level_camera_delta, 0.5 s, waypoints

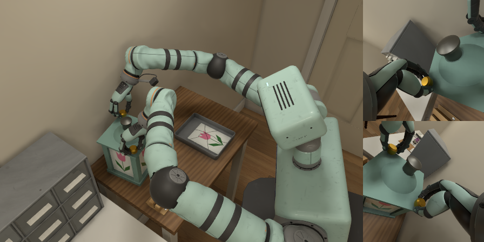R -204 792 799, -1 100 0, -75 -1 -66, 20, tips 13 24 104, 20 56 105, 6 57 105. L -150 794 638, -1 100 0, 91 1 42, 21, tips 13 -23 104, 20 -56 105, 5 -56 105. Base. Camera 990, 0 72 69, 100 0 0

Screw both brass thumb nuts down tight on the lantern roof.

R500500500500593499485t501512496i499493498m500493497 L500500500500592499485t501489497i499505499m500505499 B500500500
